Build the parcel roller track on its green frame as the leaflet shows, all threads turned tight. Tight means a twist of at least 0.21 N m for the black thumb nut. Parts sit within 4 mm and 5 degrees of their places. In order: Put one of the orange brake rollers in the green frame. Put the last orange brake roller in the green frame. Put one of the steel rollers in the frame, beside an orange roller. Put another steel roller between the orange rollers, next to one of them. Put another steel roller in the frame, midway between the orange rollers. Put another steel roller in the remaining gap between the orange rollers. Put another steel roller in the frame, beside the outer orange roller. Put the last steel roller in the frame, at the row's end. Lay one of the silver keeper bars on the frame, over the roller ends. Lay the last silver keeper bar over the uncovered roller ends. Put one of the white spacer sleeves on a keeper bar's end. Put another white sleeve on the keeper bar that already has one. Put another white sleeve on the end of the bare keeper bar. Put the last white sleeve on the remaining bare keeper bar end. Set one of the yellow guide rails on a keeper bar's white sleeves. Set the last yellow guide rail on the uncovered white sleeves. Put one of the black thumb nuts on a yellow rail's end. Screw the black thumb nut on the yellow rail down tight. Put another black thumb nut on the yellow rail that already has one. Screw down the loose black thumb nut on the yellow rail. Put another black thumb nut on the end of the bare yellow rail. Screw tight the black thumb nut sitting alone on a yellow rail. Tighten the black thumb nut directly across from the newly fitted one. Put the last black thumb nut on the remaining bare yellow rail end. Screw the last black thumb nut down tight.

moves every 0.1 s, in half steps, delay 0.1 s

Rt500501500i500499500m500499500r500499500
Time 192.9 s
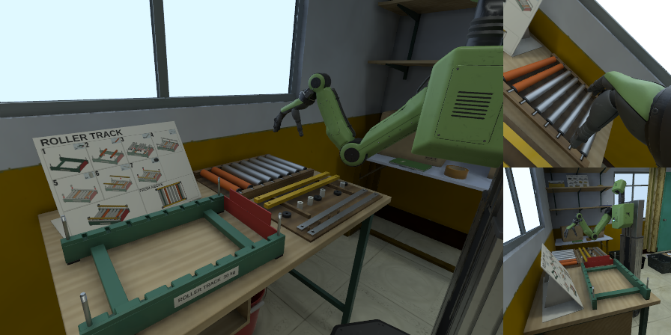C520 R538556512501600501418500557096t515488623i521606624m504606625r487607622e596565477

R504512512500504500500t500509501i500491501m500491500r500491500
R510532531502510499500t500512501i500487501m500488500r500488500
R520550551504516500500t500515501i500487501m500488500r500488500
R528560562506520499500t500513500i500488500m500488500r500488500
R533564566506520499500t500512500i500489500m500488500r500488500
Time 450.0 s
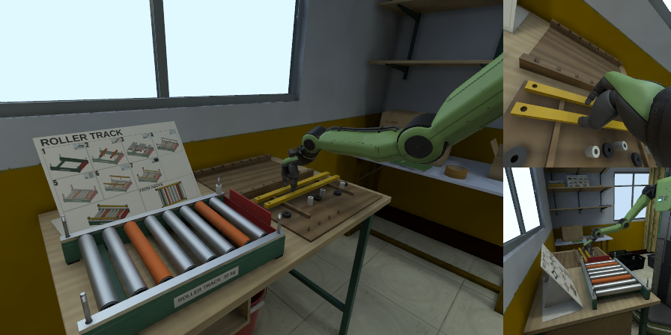C520 R540595463500600500461500592018t515524625i515570626m506544574r490540566e596531390

B466501485
R496502502 B478500491
B490500497
hold
hold
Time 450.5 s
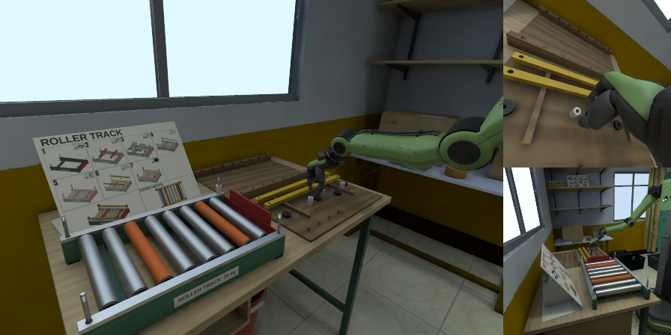C520 R558595458500600500465500594018t515524625i515570626m506544574r490540566e614531381

hold
hold
hold
hold
hold
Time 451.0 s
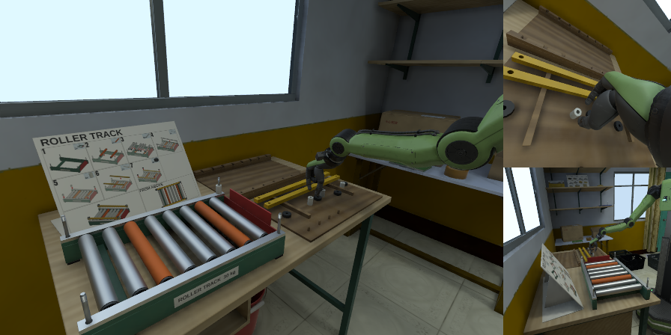C520 R557595458500600500465500594018t515524625i515570626m506544574r490540566e614531382

R496510502500498500500
R494520501
R496530500500496500500
R497534499500496500500
R497528499
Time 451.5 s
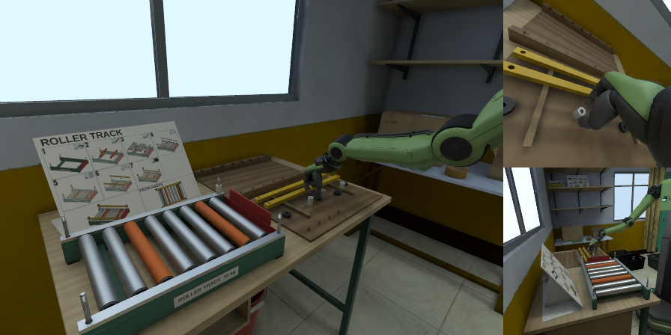C520 R556601459500600500463500593018t515524625i515570626m506544574r490540566e611530382

R500520500500498500500
R500510500
hold
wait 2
Rt500506500i500494500
hold
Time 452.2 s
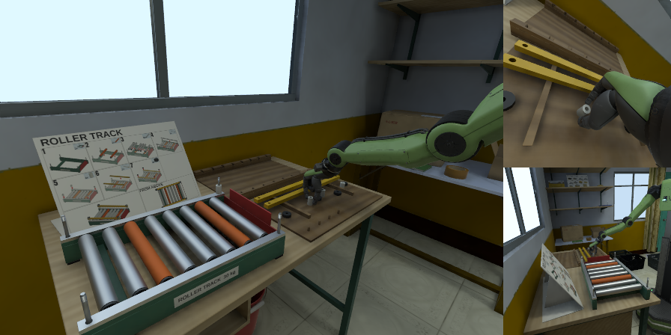C520 R556604459500600500462500592018t515524625i515570626m506544574r490540566e609528383

Rt500506500i500493500
Rt500505500i501493500
Rt500505500i501493500
Rt500501499i500497499
Rt501506498i501494498m500500499
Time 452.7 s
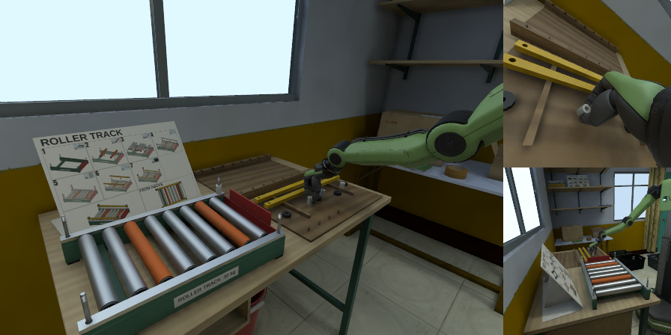C520 R556604459500600500462500592007t515531625i516561626m506544574r490540566e609528383

Rt501510497i501490497m500500497r500500497
Rt501513496i502489496
Ri502489496m500500497r500500497
Rt501513496i502488496m500500497r500500497
Rt501512497m500500497
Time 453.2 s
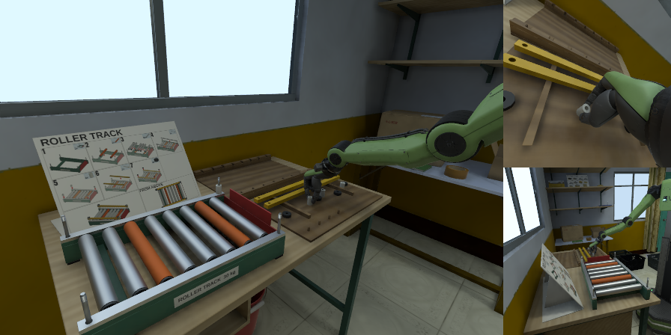C520 R556604459500600500462500592005t515532624i516560625m506544571r490540563e609528383

Rm500500497r500500497
hold
Rm500500497r500501497
R500494500
R500484500500502500500m500500497r500501498
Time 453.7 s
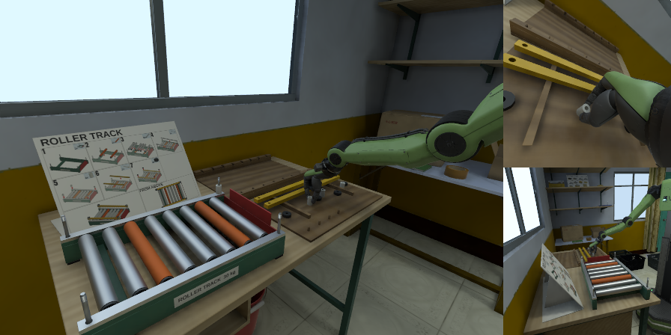C520 R556604459500600500462500592005t515532624i516560626m506544567r490540558e609528383

R498470496
R492454493m500501497r500501499
R486444482
R478440471500496500500
R474438459500494500500
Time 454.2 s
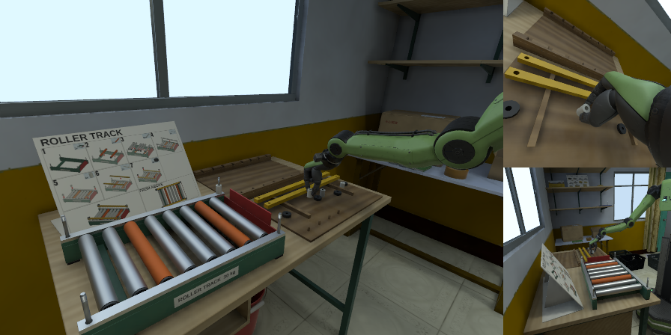C520 R555595457500600500463500593006t515532624i516560626m506545563r490542556e613532381

R475434452500492500500
R480434445500492500500
R486436444499492498500
R491442446499492498500
R495454453
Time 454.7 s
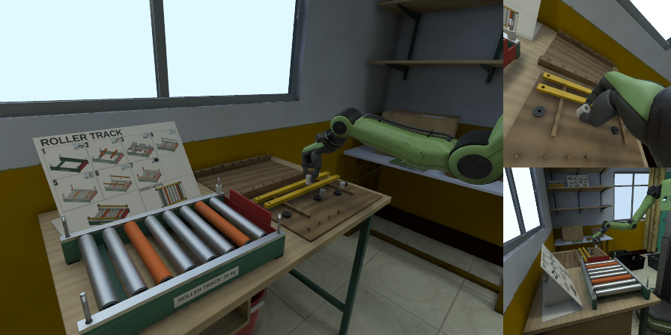C520 R550577444500600500456500590006t515532624i516560626m507545563r490542556e617537375

R498472467498496501500
R497486486
hold
hold
Rt502512496r500501500
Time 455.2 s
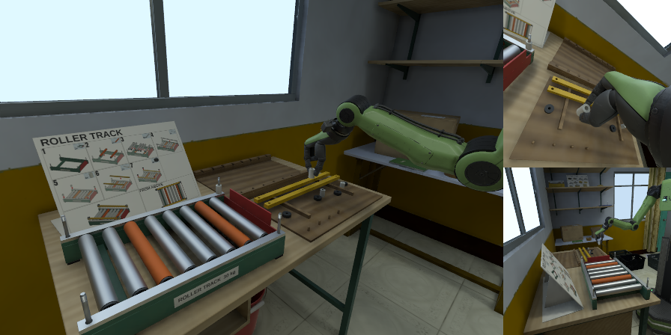C520 R549570437500600500454500589006t515532624i516560626m507545563r490542556e618539372

hold
hold
R500500500500500500500 B505500506
B513500517
B523501530
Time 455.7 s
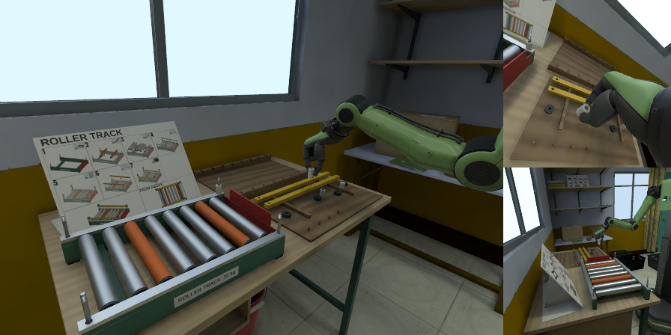C520 R548570437500600500453500588005t515532624i516560626m507545563r490543556e617539372

R492504502 B532501542
B540502552
R496502500 B546503561
B551503567
R497500499 B556504570
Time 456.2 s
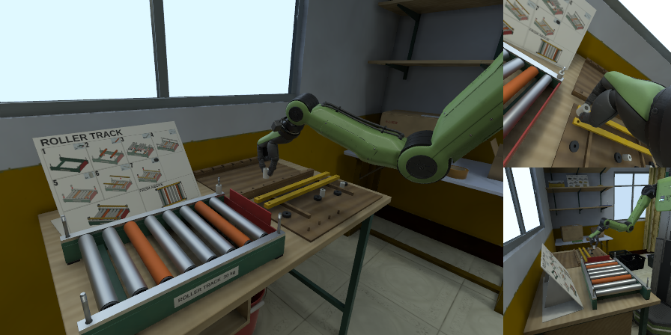C520 R508570432500600500439500579005t515532624i516560626m507545563r490543556e587539380

B559504575
R495500498 B559504576
B558504574
B556504572
B552504567
